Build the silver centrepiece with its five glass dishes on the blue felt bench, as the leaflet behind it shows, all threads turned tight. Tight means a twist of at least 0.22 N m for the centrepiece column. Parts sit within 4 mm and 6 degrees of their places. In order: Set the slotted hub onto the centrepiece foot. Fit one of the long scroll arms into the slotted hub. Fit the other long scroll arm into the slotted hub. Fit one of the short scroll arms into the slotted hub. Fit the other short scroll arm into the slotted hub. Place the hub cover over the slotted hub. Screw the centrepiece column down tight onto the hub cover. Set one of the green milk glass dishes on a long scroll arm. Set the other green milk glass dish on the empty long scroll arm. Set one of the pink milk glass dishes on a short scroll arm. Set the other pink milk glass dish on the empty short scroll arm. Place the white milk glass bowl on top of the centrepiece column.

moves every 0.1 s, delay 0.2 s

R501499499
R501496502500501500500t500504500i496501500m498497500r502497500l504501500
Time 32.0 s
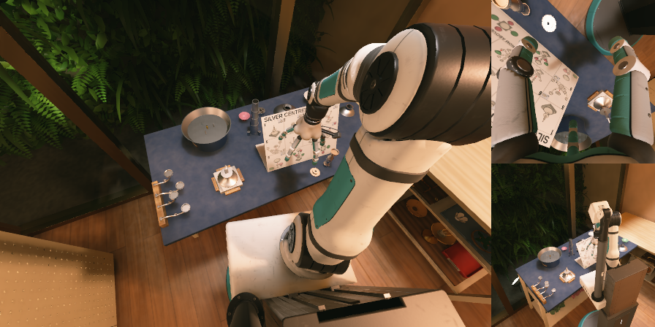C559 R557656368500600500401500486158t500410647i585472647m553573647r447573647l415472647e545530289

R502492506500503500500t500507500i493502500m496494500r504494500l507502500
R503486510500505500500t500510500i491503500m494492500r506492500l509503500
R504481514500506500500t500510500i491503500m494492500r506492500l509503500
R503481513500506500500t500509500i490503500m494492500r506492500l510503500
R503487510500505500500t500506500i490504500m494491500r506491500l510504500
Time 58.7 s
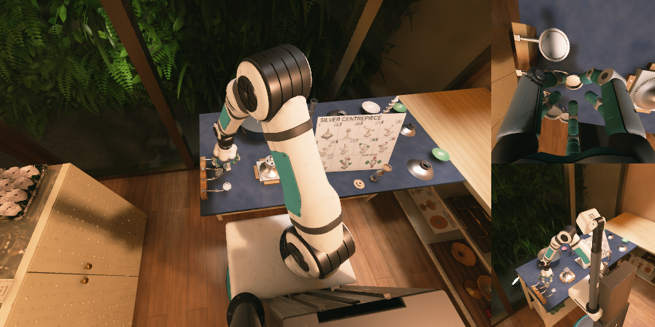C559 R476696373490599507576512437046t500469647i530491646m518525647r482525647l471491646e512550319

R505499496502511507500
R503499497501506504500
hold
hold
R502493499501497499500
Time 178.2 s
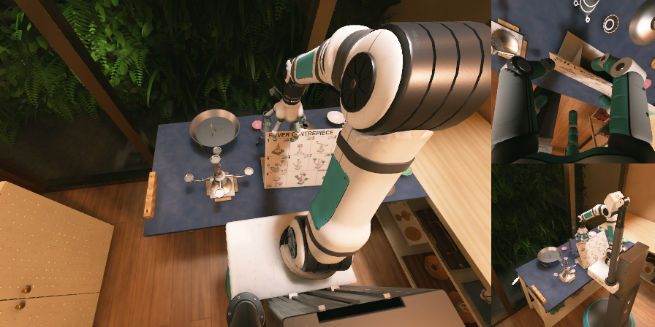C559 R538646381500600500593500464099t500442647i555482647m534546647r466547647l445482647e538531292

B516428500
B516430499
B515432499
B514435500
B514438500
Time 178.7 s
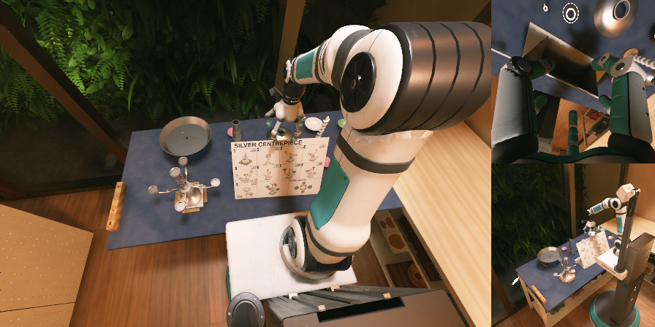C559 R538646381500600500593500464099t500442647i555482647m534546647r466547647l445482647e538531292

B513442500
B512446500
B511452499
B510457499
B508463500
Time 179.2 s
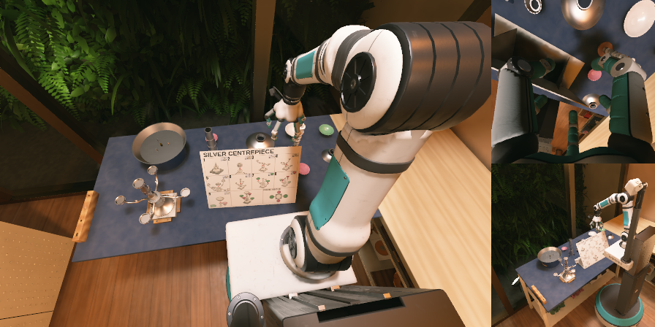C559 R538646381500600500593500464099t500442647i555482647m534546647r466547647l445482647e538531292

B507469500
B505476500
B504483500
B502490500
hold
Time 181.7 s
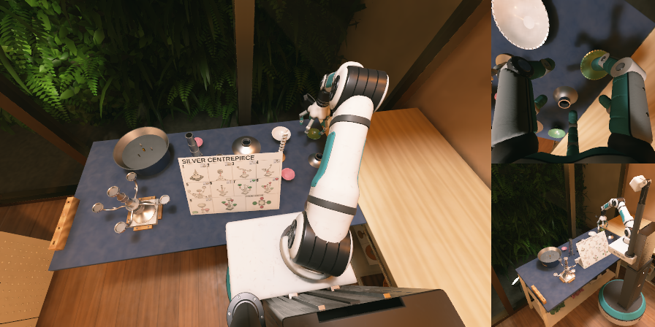C559 R590690426499600499594500465099t500442647i555482647m534546647r466547647l445482647e564572341

R519535516
R513525511
R507515506
R503506502
hold
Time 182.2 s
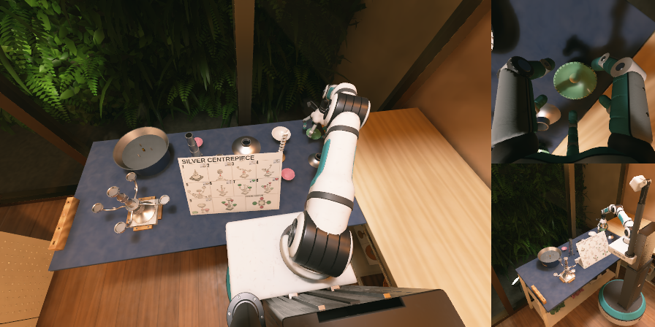C559 R599708434499600500594500465099t500442647i555482647m534546647r466547647l445482647e570596349

hold
hold
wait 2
R499499500
R499498500
R499498499
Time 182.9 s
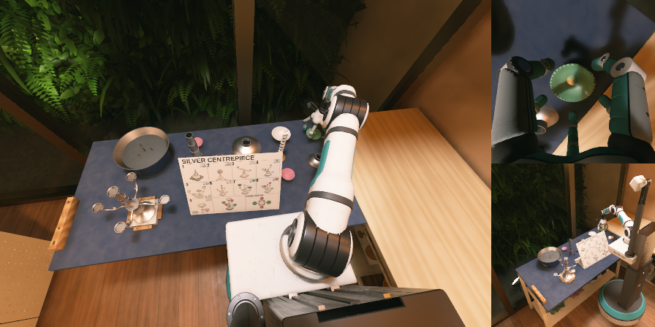C559 R600709435500600500594500465099t500442647i555482647m534546647r466547647l445482647e571598350

hold
hold
R500504498
R500509497499499500500
R500509497
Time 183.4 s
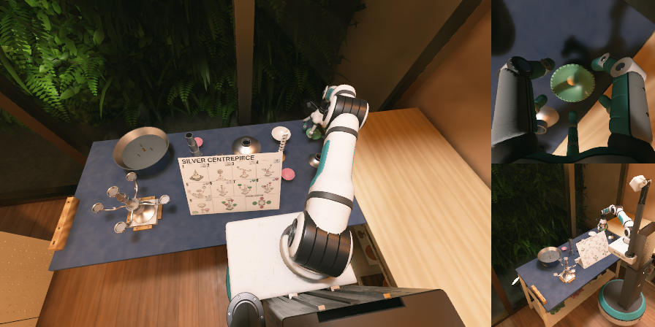C559 R600709435500600500594500465099t500442647i555482647m534546647r466547647l445482647e571598350

R500507498
R500507499
R500507499
R500504499
hold
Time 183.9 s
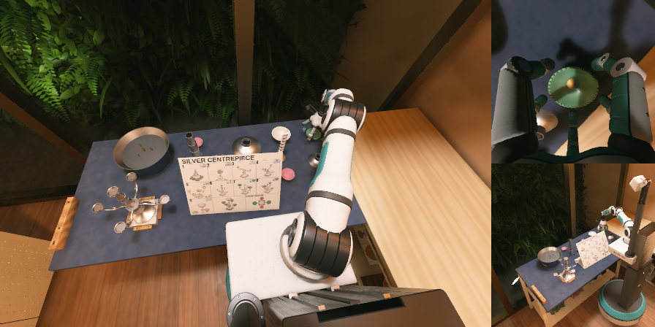C559 R600714434500600499594500466099t500442647i555482647m534546647r466547647l445482647e571601350

hold
Rt500502500i498501500m499499500r501499500l502501500
Rt500505500i495502500m497496500r503496500l505502500
Rt500509500i492503500m495493500r505493500l508503500
Rt500510500i490503500m494491500r507491500l510503500
Rt500503500i496501500m498497500r502497500l504501500
Rt500504499i494502499m497495499r504495499l506502499
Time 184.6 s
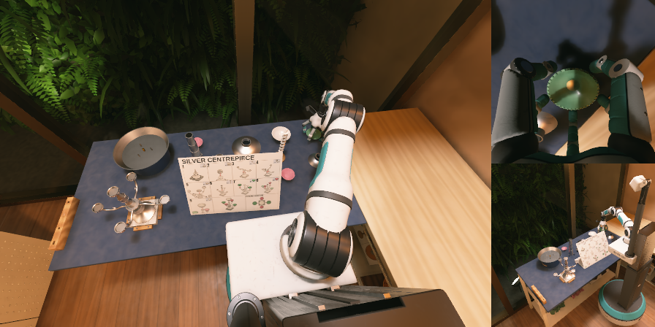C559 R600715434500600499594500466087t500449647i549484647m530542647r469542647l451484647e571602351

Rt500504499i494502499m497495499r503496499l506502499
hold
hold
R499495499
R499492499
R500487499
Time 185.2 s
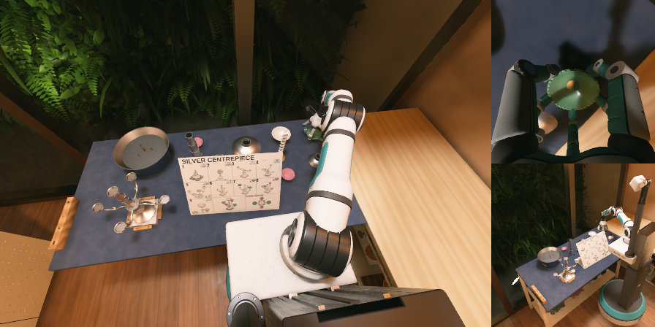C559 R600715434500600499594500466077t500453646i544486646m528537646r473538646l456486646e571603350

R500483499
R500477499
R499475499
R500482499
hold
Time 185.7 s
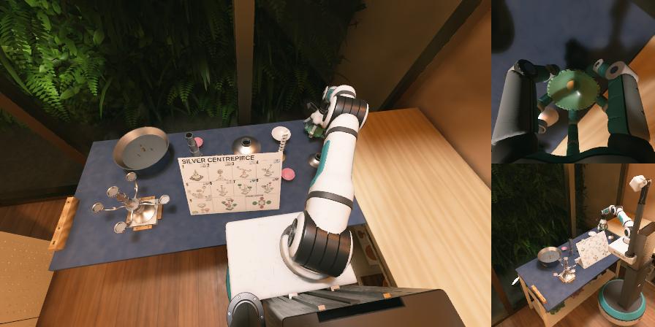C559 R600708434500600499594500466077t500453646i544486646m527537646r473538646l456486647e571597350

R500498499
Ri497501499m497498499
hold
hold
R494491495
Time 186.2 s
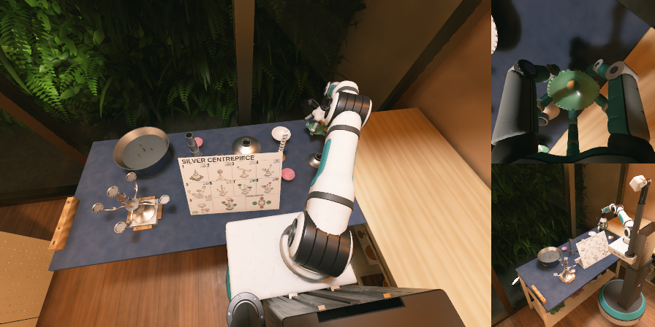C559 R600704434500600499594500466077t500453646i544486646m527537646r473538646l456486647e570594349

R487482491501499500500
R477470485501498500500
R470462481500497500500
R468457480500497500500
R468457479500497500500
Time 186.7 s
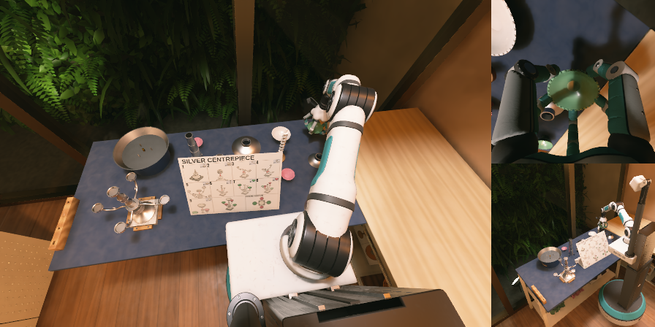C559 R595698431500600500595500467077t500454646i543486646m527537646r473538646l456486647e568584346

R468457479499497500500
R467457479499497500500
R467457479500497500500
R467457479500497501500
R468458479499497501500i497500500m499498500r501497500
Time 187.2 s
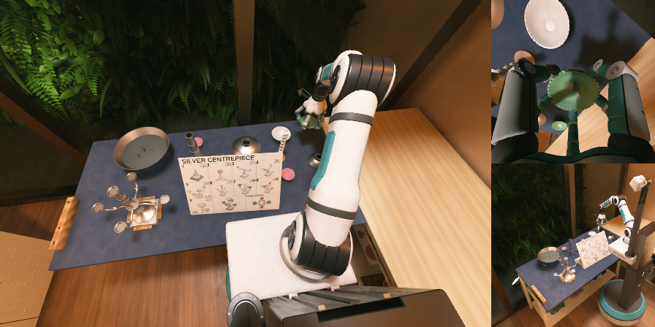C559 R578675421500600501596500473076t500454646i543486646m526537646r473537646l456486647e558560335

R466459478499497500500
R464462477499496500500
R461466475499496501500
R459474473499496501500
R456480472500496500500
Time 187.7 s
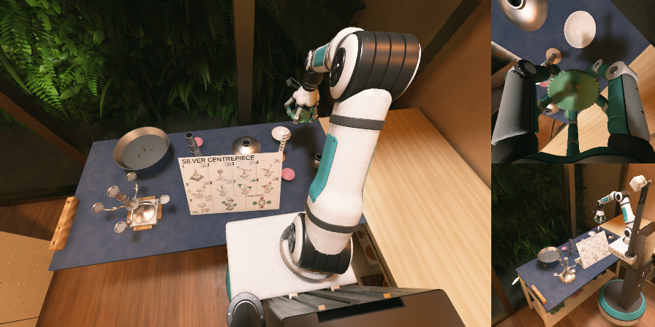C559 R560654409500600501598500479076t500454646i543486646m527537646r473537646l456486647e549544319

R454487471500495500500
R453491470499495501500
R453494470499496501500
R454495470500496501500
R454495470500495500500
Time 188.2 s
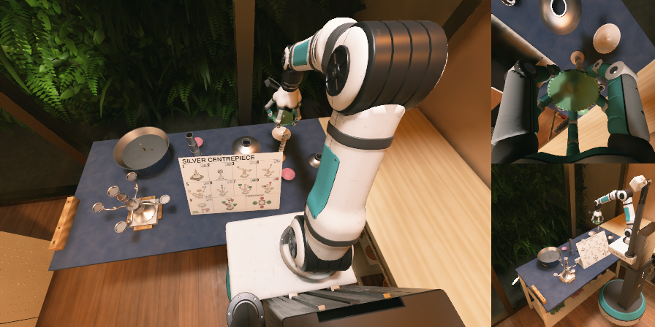C559 R536645395500600501599500487076t500454646i543486646m526537646r473537646l456486647e541535304

R454495469499495500500
R453495470499495501500
R453495470500495501500
R454495470500495501500
R454494469499496501500
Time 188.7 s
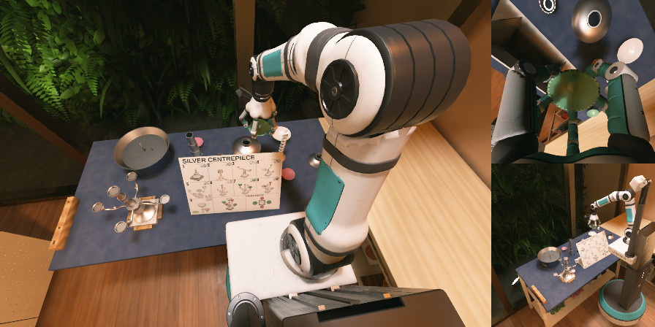C559 R511643379501600500600499496076t500454646i543486646m526537646r473537646l456486647e535531293

R454495469499496501500
R454495470500495501500t500503500i498500500m500498500r501497499l505501499
R454496471500495501500
R454497470500496501500
R453500470499496501500
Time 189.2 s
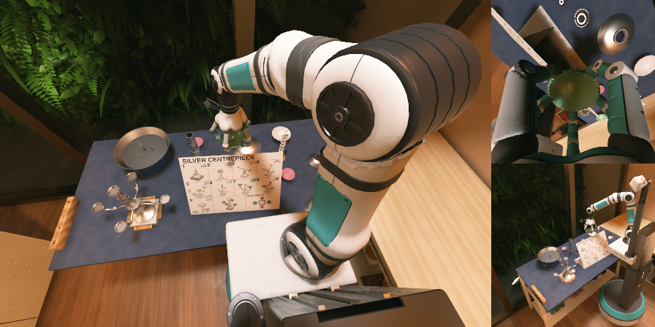C559 R485641363500600501600500504075t500454646i543486646m527537646r473537646l456486647e532530286

R453502470499495501500
R454506471500495501500
R455510471500495501500
R456513471500496501500
R457517472499496500500
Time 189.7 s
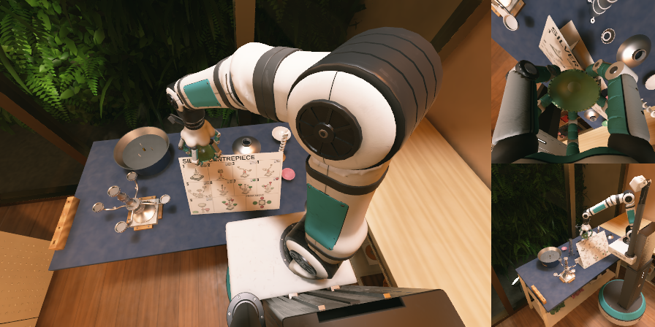C559 R460642347500600501599500513075t500454647i543486647m527536646r473536646l457486646e525531285

R457521473499496501500
R458524473500496501500
R461528474500496501500m499499500r501499500l503499499
R463531476500496501500
R468533479500496501500
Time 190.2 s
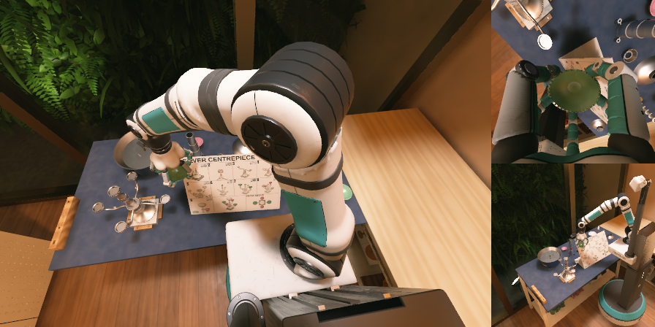C559 R436652332501600500598499521074t500454647i543486647m527536646r473536646l458486646e511535288

R473532482500497501500
R482525488
R490516493500499501500
R496507497
R500501498
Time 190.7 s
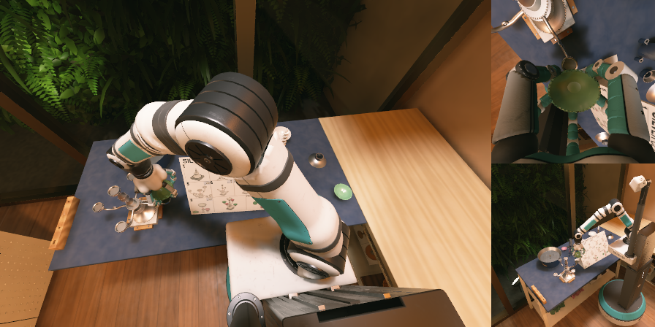C559 R420669322501600500596499526074t500455647i543486647m527536646r473536646l458486646e495544290

hold
hold
Rt500502499i497501499m498499500r502500500l502500500
hold
R502499500
R503499500
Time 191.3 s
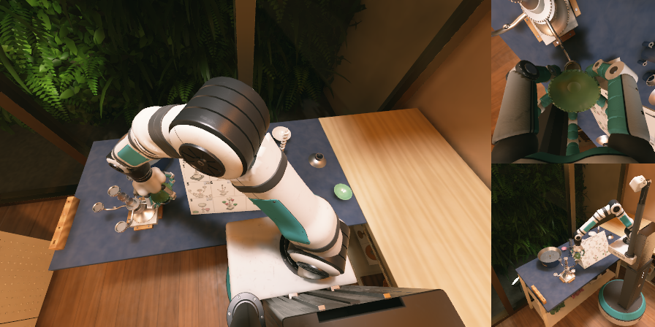C559 R419671321500600500596500527074t500455647i543486647m527536646r474536646l458486646e494545290

Ri498500500r501498500
hold
Rm499498500
Rl502501500
R498502501499500502500i497500499m500498499r501499499
R492509502497500507500
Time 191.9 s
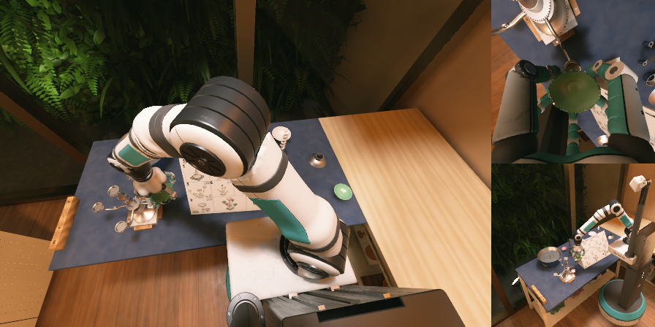C559 R419671321500600500596500527074t500455646i543486646m526537647r474536646l458486646e494545290

R491514502497500507500
R496516501499500504500i498500500
R499513499m499499500
R501510499
R501507499r500498500
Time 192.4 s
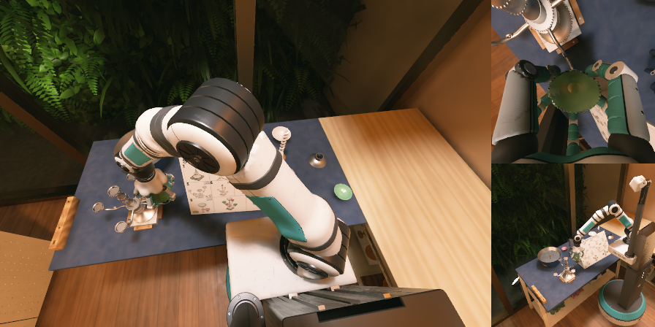C559 R416676322493600497596508527073t500455646i542486646m527536646r474536646l458486646e492547292

R501504499
R501503499
R501504499
R501504500
R501504500
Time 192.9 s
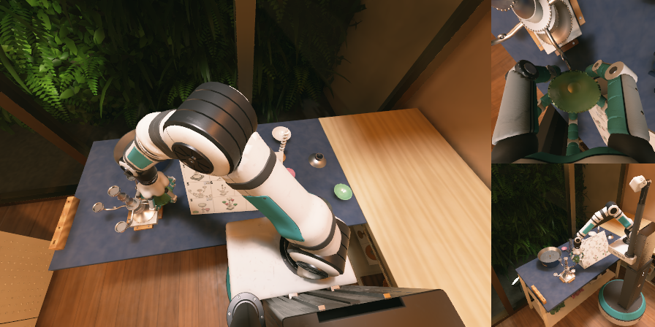C559 R416681322492600497596508527074t500455646i542486646m527536646r474536646l458486646e490549293

R501503499
hold
hold
Rr501499500
hold
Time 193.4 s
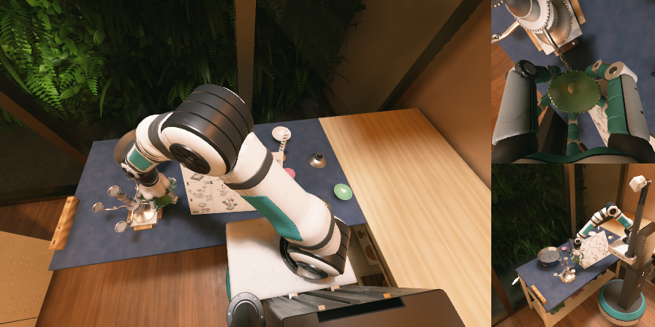C559 R416683322492600497596508527073t500455646i542486646m526536646r474536646l458486646e489550293

Rt500501500i499500500l501500500
Rt500499500i499500500m499500500r500499500l501500500
Ri501500500m500501500r499500500l499500500
Rt500499500m501501500r499501500
Rt500499500i502499500m501501500r499502500l498500500
Rt500498500i502499500m502502500r499502500l498499500
Rt500495500i505498500m503504500r497504500l495498500
R502499500t500491500i509497500m505507500r495507500l491497500
Rt500490500i510497500m506508500r494509500l489497500
hold
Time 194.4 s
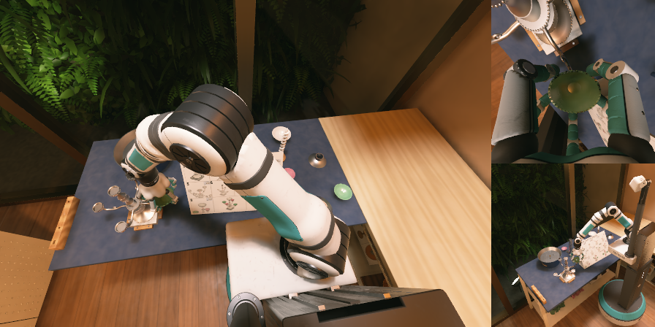C559 R416683322492600497596508527079t500452646i545485646m528538646r472538646l456485647e489550293

hold
hold
R501494499
R501485499i501500500
R506472501
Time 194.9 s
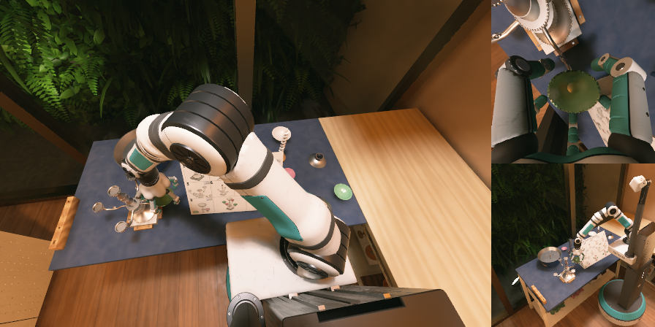C559 R416683322492600497596508527099t500442646i554482646m534546646r466546646l445482647e489550293

R514461503500500499500
R524455506501501498500
R533457509501501497500
R540462511
R545469511500501498500
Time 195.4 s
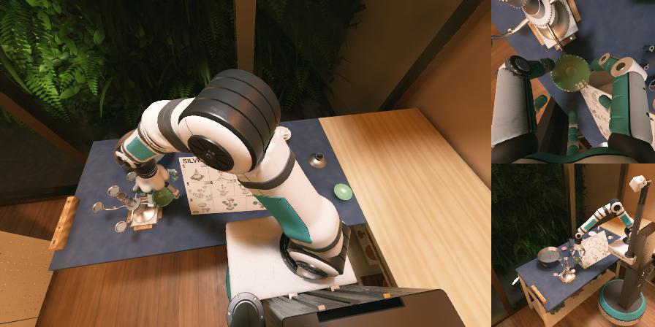C559 R421668324493600498596507526099t500442646i555482646m534546646r466547646l445482647e499542290

R549475512500502497500
R551480512501502497500
R553485512501501497500
R555489512501501497500
R556491512500502497500
